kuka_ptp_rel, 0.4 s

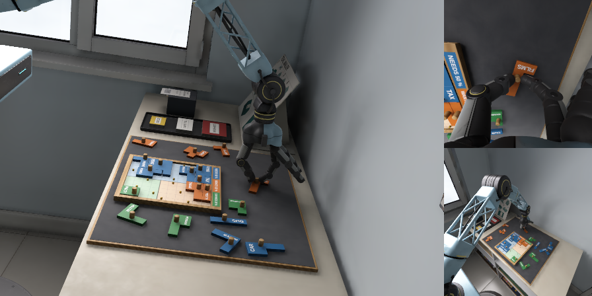R joints -17 60 -6 78 7 38 9, 855 180 44, 7 0 -100, 100 0 7, 10, tips 0 -18 176, 30 125 156, 0 15 179, -30 125 157. Torso joints 579. Base. Camera 622 -1199 706, 8 92 -39, 99 -2 15

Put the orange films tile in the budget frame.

PTP_REL {A1 -0.06, A2 -1.02, A3 -0.08, A4 0.31, A5 -0.08, A6 0.70, A7 0.04}
GRIP(0.0)
SET_thumb({thumb_x 0.0, thumb_y 4.7, thumb_z -1.8})
SET_index({index_x 0.0, index_y -9.3, index_z 8.2})
SET_middle({middle_x 0.0, middle_y -5.8, middle_z -2.1})
SET_ring({ring_x 0.0, ring_y -11.5, ring_z 8.8})
